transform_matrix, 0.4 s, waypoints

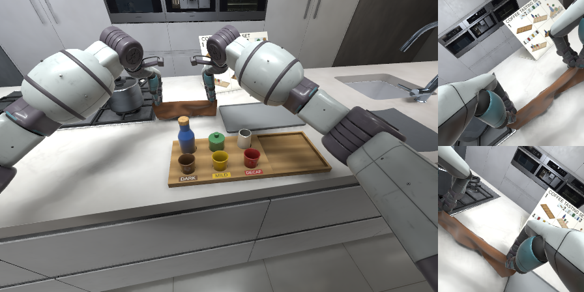R 935 35 1019, 1 0 -100, 96 28 1, 0, tips 20 48 154, 26 65 155, 6 60 154. L 897 254 1023, 2 0 -100, -100 -4 -2, 0, tips 19 -49 153, 28 -62 155, 6 -62 154. Base. Head 0 42. Camera 231 0 1362, 74 0 -67, 0 -100 0
right matrix: -0.278 0.961 0.008 0.935 0.961 0.278 -0.005 0.035 -0.007 0.006 -1.000 1.019; gripper: 0.000; thumb: 0.020 0.048 0.154; index: 0.026 0.065 0.155; middle: 0.006 0.060 0.154
left matrix: 0.043 -0.999 0.016 0.897 -0.999 -0.043 -0.003 0.254 0.003 -0.016 -1.000 1.023; gripper: 0.000; thumb: 0.019 -0.049 0.153; index: 0.028 -0.062 0.155; middle: 0.006 -0.062 0.154
base: 0.000 0.000 0.000
head: -0.002 0.732

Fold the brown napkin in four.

right matrix: -0.279 0.960 0.002 0.882 0.960 0.279 -0.005 0.026 -0.005 0.001 -1.000 0.967; thumb: 0.024 0.081 0.140; index: 0.029 0.045 0.146; middle: 0.007 0.052 0.150
left matrix: 0.043 -0.999 0.006 0.842 -0.999 -0.043 -0.002 0.244 0.002 -0.006 -1.000 0.970; gripper: 0.001; thumb: 0.025 -0.078 0.141; index: 0.029 -0.043 0.146; middle: 0.007 -0.054 0.150
